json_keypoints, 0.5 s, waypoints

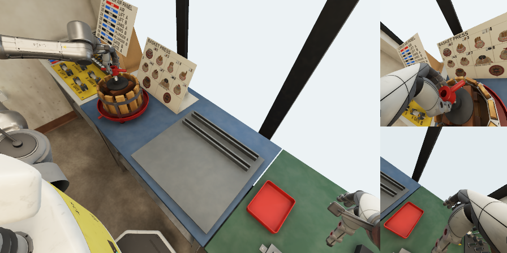R 558 -359 305, 0 0 -100, 100 0 0, 104, tips 9 -10 133, 25 112 135, 7 113 135, -11 113 131. L 503 631 270, 0 0 -100, -79 -61 0, 33, tips 14 -25 134, 26 -75 135, 7 -74 135, -11 -46 61. Base. Camera 211 -175 782, 47 44 -77, 71 -70 3
{"right": {"points": [558.5, -358.8, 425.0, 496.4, -359.0, 305.2, 620.1, -359.0, 304.9], "thumb": [8.8, -10.0, 133.1], "index": [24.9, 112.3, 134.9], "middle": [6.5, 112.7, 135.3], "ring": [-11.4, 113.1, 131.3]}, "left": {"points": [502.4, 630.8, 389.6, 481.7, 614.5, 269.6, 523.8, 647.3, 269.7], "thumb": [14.4, -25.0, 133.8], "index": [25.7, -74.7, 135.0], "middle": [6.6, -74.5, 135.3], "ring": [-10.6, -46.4, 60.6]}, "base": [0.0, 0.0, 0.000]}

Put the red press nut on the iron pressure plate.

{"right": {"points": [558.1, -359.7, 424.9, 496.0, -359.8, 305.0, 619.7, -359.8, 304.8]}, "left": {"points": [503.0, 637.1, 389.1, 488.7, 624.3, 269.0, 517.8, 650.0, 269.1], "thumb": [12.4, -52.0, 125.8], "index": [23.9, -60.9, 131.1], "middle": [5.9, -60.9, 129.9], "ring": [-10.6, -46.5, 60.6]}}
